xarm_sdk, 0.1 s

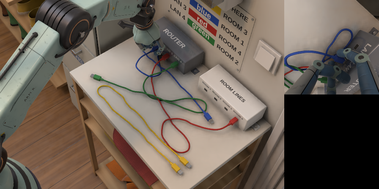R 588 316 41, 18 3 -98, 96 19 18, 31, tips 0 28 102, 19 11 147, -18 10 147. Base. Camera 156 -559 1149, 24 53 -82, 91 -42 0
arm.set_servo_cartesian([588.3, 316.4, 41.0, 169.7, 0.5, 101.2])
arm.set_gripper_position(187)
arm.move_thumb(0.0, 28.3, 102.5)
arm.move_index(19.3, 11.1, 146.8)
arm.move_middle(-18.0, 9.5, 147.2)
base.move(0.0, 0.0, 0.0)

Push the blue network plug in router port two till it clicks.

arm.set_servo_cartesian([585.5, 315.4, 40.9, 172.1, 0.5, 102.6])
arm.set_gripper_position(183)
arm.move_thumb(0.0, 28.2, 102.5)
arm.move_index(18.7, 9.8, 146.0)
arm.move_middle(-18.1, 10.0, 147.2)
base.move(-0.1, 0.0, 0.0)
